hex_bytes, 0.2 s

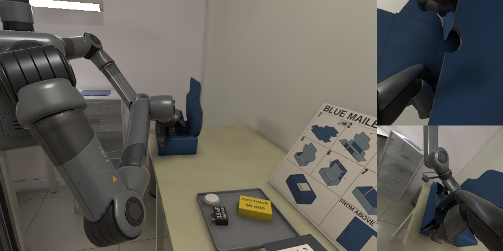R -83 339 828, 1 97 24, 2 -24 97, 53, tips 17 12 123, 26 79 125, 6 83 125, -13 40 67. L -23 369 1033, 43 77 48, -90 29 33, 0, tips 10 -36 107, 24 -47 107, 6 -45 64, -14 -43 57. Base. Camera 407, 1 32 95, 100 -4 0

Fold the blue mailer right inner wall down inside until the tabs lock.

81782F8309247F18307C28008008007FD7DB800800819803800800800800800800800800800FFF800800800800800800800800800800800800800800800
